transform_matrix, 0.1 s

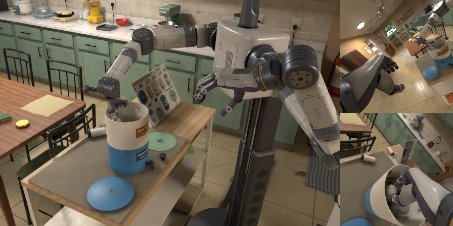R 567 -167 1095, -1 0 -100, -43 -90 1, 14, tips 11 27 123, 15 68 125, 7 44 66, -10 42 58, -22 41 53. L 395 428 1433, 30 -28 -91, -66 63 -41, 50, tips 15 -14 125, 21 -79 125, 4 -79 125, -13 -80 121, -27 -82 110. Base. Camera 718 1021 1776, -29 -82 -49, -95 31 3
right matrix: 0.903 -0.430 -0.006 0.567 -0.430 -0.903 -0.004 -0.167 -0.004 0.006 -1.000 1.095; gripper: 0.014; thumb: 0.011 0.027 0.123; index: 0.015 0.068 0.125; middle: 0.007 0.044 0.066; ring: -0.010 0.042 0.058; little: -0.022 0.041 0.053
left matrix: -0.690 -0.660 0.298 0.395 -0.724 0.630 -0.282 0.428 -0.002 -0.410 -0.912 1.433; gripper: 0.050; thumb: 0.015 -0.014 0.125; index: 0.021 -0.079 0.125; middle: 0.004 -0.079 0.125; ring: -0.013 -0.080 0.121; little: -0.027 -0.082 0.110
base: 0.000 0.000 0.000

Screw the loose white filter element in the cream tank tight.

right matrix: 0.905 -0.426 0.007 0.568 -0.426 -0.905 -0.006 -0.170 0.009 0.002 -1.000 1.125; gripper: 0.019; thumb: 0.013 0.020 0.124; index: 0.015 0.073 0.125; middle: 0.007 0.044 0.070; ring: -0.010 0.042 0.061; little: -0.022 0.040 0.056
left matrix: -0.690 -0.659 0.299 0.394 -0.724 0.630 -0.282 0.428 -0.002 -0.410 -0.912 1.433; ring: -0.013 -0.080 0.122
